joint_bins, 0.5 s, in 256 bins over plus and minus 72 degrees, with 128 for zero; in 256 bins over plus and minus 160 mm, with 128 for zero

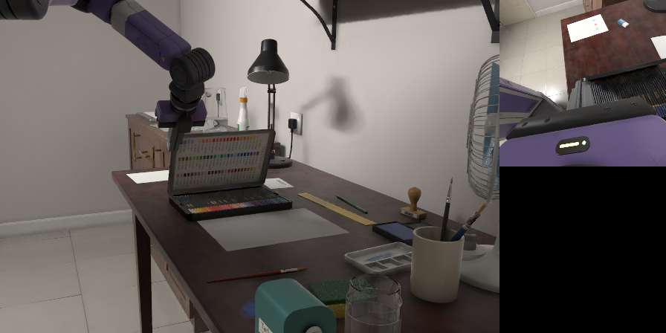R joints -117 101 122 125 -56 -94 31, 322 476 172, -49 48 -73, 70 71 0, 2. Torso joints 430. Camera 963 -590 375, -37 91 -21, 93 38 0

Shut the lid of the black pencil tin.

130 127 129 129 129 126 126 84 128
